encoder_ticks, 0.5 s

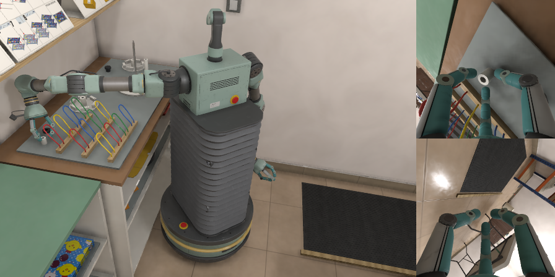R joints 18 28 -126 64 -139 76 10, -90 -395 356, -62 -54 -57, -38 -42 82, 22, tips 0 -19 146, 16 10 147, -16 10 147. L joints 98 71 -127 38 -125 124 -51, 269 738 803, -50 -1 -86, 76 47 -45, 38, tips 0 27 146, 23 -13 147, -23 -13 147. Torso joints 241. Base. Camera -1172 782 1781, 67 -43 -60, -51 -86 5
2249,2368,609,2779,467,2910,2159,22,0,-19,146,16,10,147,-16,10,147,3168,2852,604,2481,622,3456,1468,38,0,27,146,23,-13,147,-23,-13,147,241,0,0,2048

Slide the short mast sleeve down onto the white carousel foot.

2249,2368,609,2779,467,2910,2158,22,0,-19,146,17,10,147,-17,10,147,3165,2857,609,2489,624,3449,1477,38,0,27,146,24,-13,146,-24,-13,146,241,0,0,2048
